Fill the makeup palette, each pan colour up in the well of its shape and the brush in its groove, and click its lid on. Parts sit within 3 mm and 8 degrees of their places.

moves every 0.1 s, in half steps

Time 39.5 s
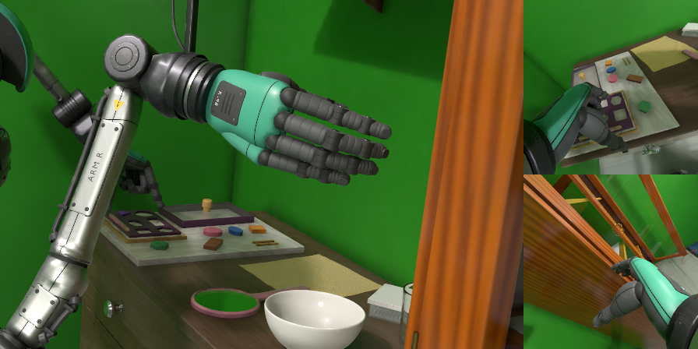C513 R527526448596519520520504402096t515488623i521606624m504606625r487607622l472604602e447592438 L451607658521593469418500443070t515512623i515397625m506457574r490460566l479461560e367503635

L521510476499490498500t500484501i500511500
L531514465497488497500t500487500
L541520456497486497500t500490500i500504499
L544522453496484498500t500489500i500506499
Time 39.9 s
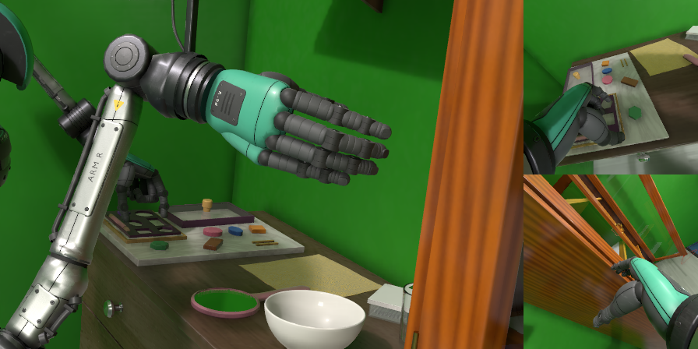C513 R526525448596519520520504402096t515488623i521606624m504606625r487607622l472604602e447592438 L457610650525592470423500436046t515494624i515410626m506457574r490460566l479461560e368508638

L538518459496484498500t500488500i500511500
L529514466499488498500t500496500i500511500
L520508477499492498500t500498500i500505500
L512506487t500498500i500505500
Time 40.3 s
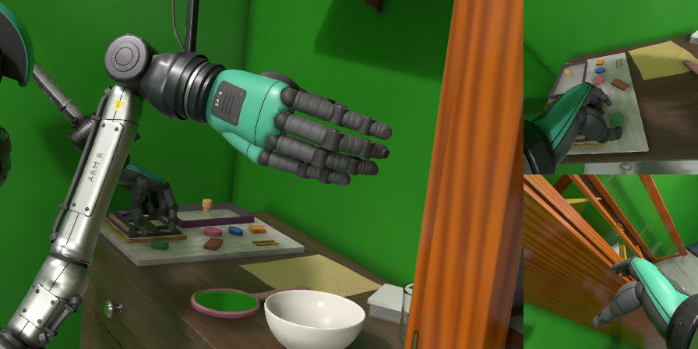C513 R527526448596519520520504402096t515488623i521606624m504606625r487607622l472604602e447592438 L464614643529591471429499430031t515485624i515421626m506457574r490460566l479461560e370514641

L506502495
Lt500501500i500502500
Lt500495499i500506499m500500499r500500499l500500499
Lt500498500i500501500m500500501r499500500l500499500
